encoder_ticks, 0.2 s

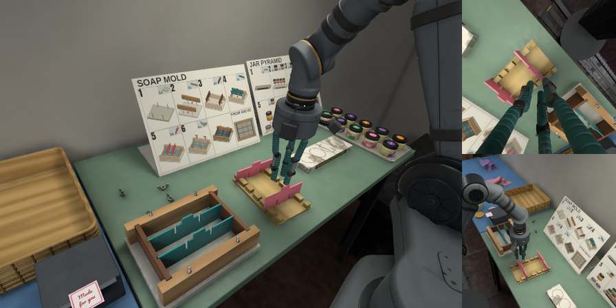R joints 73 -55 21 122 -10 43 -107, 394 -243 120, 0 1 -100, -98 22 0, 24. Torso joints 728. Base. Camera 163 255 539, 52 -64 -57, -74 -67 8
2881,1424,2289,3437,1930,2536,828,24,728,0,0,2048

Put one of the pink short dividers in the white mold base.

2899,1449,2320,3424,1929,2511,805,24,728,0,0,2048
